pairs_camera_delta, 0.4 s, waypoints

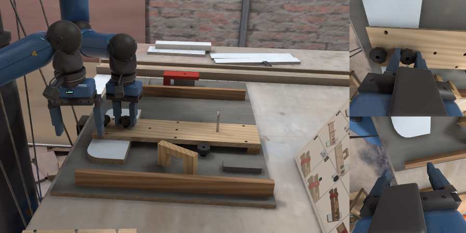R -228 30 944, 4 89 45, 100 -1 -8, 90. L -145 12 1160, -2 89 46, 98 12 -19, 36. Base. Camera 1411, 2 -89 -46

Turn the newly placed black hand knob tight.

R: position x=+0 y=+0 z=+0 | L: position x=+0 y=-1 z=+0 rotation rx=-0.8 ry=+38.2 rz=+19.7 grip=-10 | base forward=+0 left=+0 turn_left=+0.0
